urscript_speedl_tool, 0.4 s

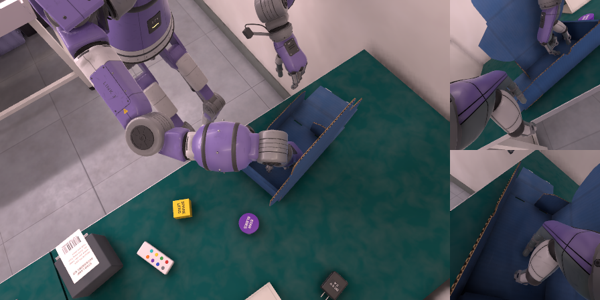R 70 807 276, -25 95 -17, 80 31 52, 19, tips 15 21 125, 15 68 124, 6 43 74, -10 40 66. L 114 745 531, 1 100 0, -60 1 80, 27, tips 15 -18 124, 15 -76 125, 7 -44 74, -10 -40 66. Base. Camera 830, -10 92 38, 99 10 0

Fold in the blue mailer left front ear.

speedl(in_tool([0.000, 0.000, 0.000, 0.00, 0.00, 0.00]), a=5) # right
rq_move(193) # right
set_thumb([0.000, 0.000, 0.000]) # right
set_index([-0.002, 0.010, 0.001]) # right
set_middle([0.000, 0.000, 0.000]) # right
set_ring([0.000, 0.000, 0.000]) # right
speedl(in_tool([0.017, 0.023, 0.063, 0.11, 0.03, -0.71]), a=5) # left
rq_move(182) # left
set_thumb([0.000, 0.000, 0.000]) # left
set_index([0.000, 0.000, 0.000]) # left
set_middle([0.000, 0.000, 0.000]) # left
set_ring([0.000, 0.000, 0.000]) # left
set_base([0.000, 0.000, 0.000])
